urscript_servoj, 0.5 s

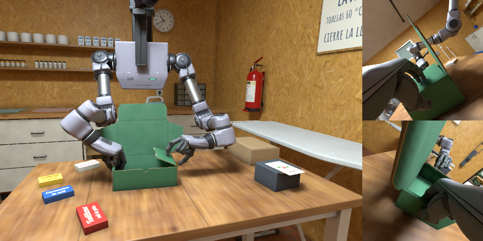R joints 33 -11 74 36 -109 -78, 523 -64 50, -9 8 -99, -11 99 9, 3, tips 13 39 123, 21 57 125, 5 58 125, -12 43 56, -28 40 51. L joints 16 20 87 96 -85 -75, 496 165 83, 10 -65 -75, -12 74 -66, 50, tips 15 -14 124, 23 -77 125, 5 -81 126, -11 -40 66, -27 -38 59. Torso joints 458. Base. Camera 1334 123 380, -98 8 -17, 7 100 2
servoj([0.5752, -0.1853, 1.2867, 0.6196, -1.8938, -1.3556]) # right
rq_move(246) # right
set_thumb([0.013, 0.039, 0.123]) # right
set_index([0.021, 0.057, 0.125]) # right
set_middle([0.005, 0.058, 0.125]) # right
set_ring([-0.012, 0.043, 0.056]) # right
set_little([-0.028, 0.040, 0.051]) # right
servoj([0.2757, 0.3501, 1.5216, 1.6825, -1.4807, -1.3118]) # left
rq_move(121) # left
set_thumb([0.015, -0.014, 0.124]) # left
set_index([0.023, -0.077, 0.125]) # left
set_middle([0.005, -0.081, 0.126]) # left
set_ring([-0.011, -0.040, 0.066]) # left
set_little([-0.027, -0.038, 0.059]) # left
set_torso([0.458])
set_base([0.000, 0.000, 0.0000])

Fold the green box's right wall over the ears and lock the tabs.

servoj([0.5694, -0.1875, 1.2760, 0.6150, -1.8817, -1.3637]) # right
rq_move(255) # right
set_thumb([0.019, 0.069, 0.108]) # right
set_index([0.020, 0.041, 0.117]) # right
set_middle([0.005, 0.043, 0.117]) # right
set_little([-0.027, 0.039, 0.052]) # right
servoj([0.2955, 0.2201, 1.6315, 1.3384, -1.5824, -1.1873]) # left
rq_move(120) # left
set_thumb([0.015, -0.015, 0.125]) # left
set_index([0.024, -0.080, 0.125]) # left
set_middle([0.005, -0.080, 0.125]) # left
set_base([0.000, 0.000, -0.0002])
